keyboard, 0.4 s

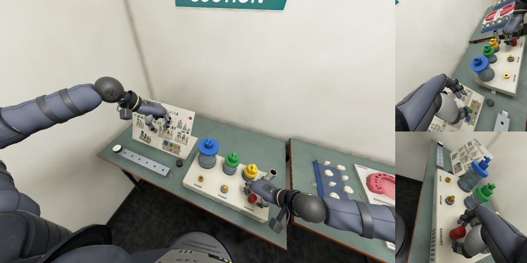R 234 597 176, 0 100 0, -54 0 84, 40, tips 15 19 124, 24 75 125, 6 74 125, -10 41 66, -22 40 59. L -156 390 387, 0 100 0, -87 0 -49, 26, tips 15 -26 124, 24 -67 125, 6 -67 126, -10 -40 66, -21 -39 60. Base. Camera 1472, 0 73 68, 100 0 0

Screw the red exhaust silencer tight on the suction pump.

R> q4 x3 thumb 0 4 0 index 0 -5 0 middle 0 -4 0
